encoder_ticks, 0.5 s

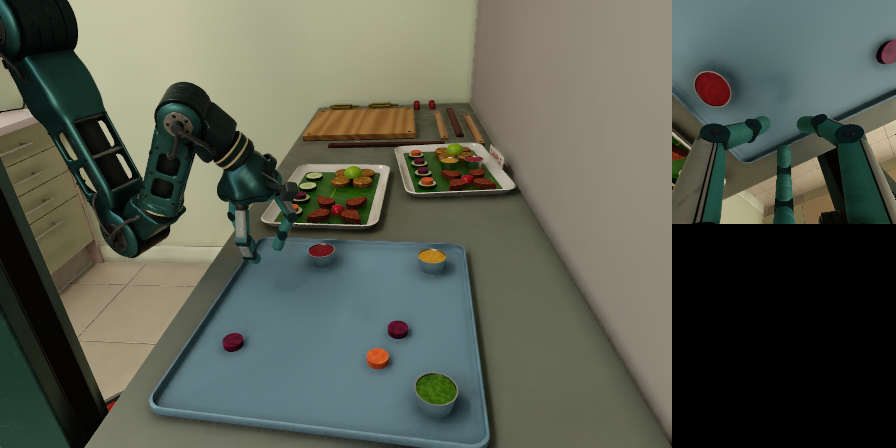R joints 44 12 136 30 -114 156, 348 -188 66, 1 0 -100, -100 -1 -1, 37, tips 0 -27 152, 23 13 152, -23 13 152. Torso joints 585. Base. Camera 287 -838 427, 25 85 -46, 95 -32 -6
2549,2180,3600,2387,756,3827,37,0,-27,152,23,13,152,-23,13,152,585,0,0,2048

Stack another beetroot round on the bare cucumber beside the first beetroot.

2782,2254,3465,2420,780,3748,38,0,-27,152,23,13,152,-23,13,152,585,0,0,2048
